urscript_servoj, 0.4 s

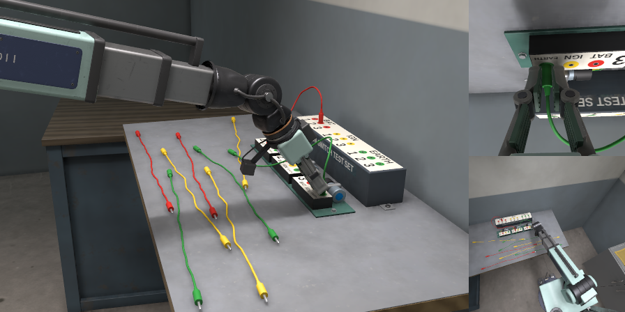R joints -8 76 87 61 -7 -42 13, 760 87 53, 56 0 -83, 1 100 1, 11. Torso joints 703. Base. Camera 343 -805 478, 25 90 -35, 96 -27 0
servoj([-0.1480, 1.3191, 0.087, 0.061, -0.1223, -0.7305, 0.2223])
rq_move(227)
set_torso([0.703])
set_base([0.000, 0.000, 0.0000])

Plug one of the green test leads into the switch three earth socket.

servoj([-0.1463, 1.3192, 0.087, 0.060, -0.1189, -0.7223, 0.2098])
rq_move(187)
